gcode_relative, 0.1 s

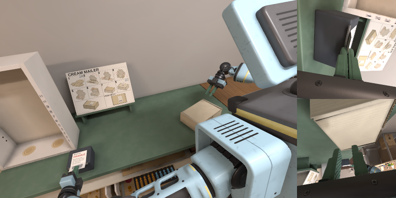R 562 -156 158, -18 69 -70, -97 -25 1, 22. L 409 754 84, 96 -11 -26, 26 -4 97, 0. Base. Camera -96 500 753, 78 -25 -58, -36 -93 -8

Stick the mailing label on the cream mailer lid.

T2 G91 G1 X-1.0 Y-0.1 Z5.0
